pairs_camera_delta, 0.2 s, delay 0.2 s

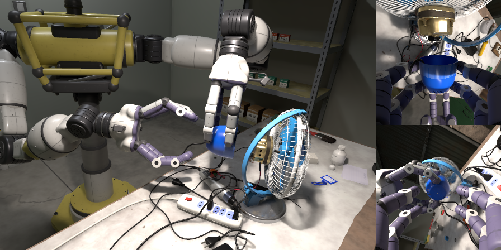R -1 34 777, 98 14 -14, -14 99 -1, 93, tips 29 -59 235, 29 59 235, -29 59 235, -29 -59 235. L 96 35 760, -16 99 0, -20 -3 -98, 86, tips 30 55 234, 29 -57 234, -29 -44 234, -29 42 233. Camera 1273, 5 -91 -41

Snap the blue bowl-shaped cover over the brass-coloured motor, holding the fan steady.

R: position x=+37 y=+3 z=-6 rotation rx=-0.9 ry=+2.5 rz=-0.1 grip=+1 thumb thumb_x=+0 thumb_y=+0 thumb_z=+1 index index_x=+0 index_y=+0 index_z=+0 middle middle_x=+0 middle_y=+0 middle_z=+0 ring ring_x=+0 ring_y=+0 ring_z=+0 | L: position x=+0 y=+0 z=+0 rotation rx=+0.0 ry=-0.4 rz=-0.2 grip=-15 thumb thumb_x=+0 thumb_y=-30 thumb_z=-7 index index_x=+0 index_y=+45 index_z=-12 middle middle_x=+0 middle_y=+40 middle_z=-14 ring ring_x=+0 ring_y=-39 ring_z=-14
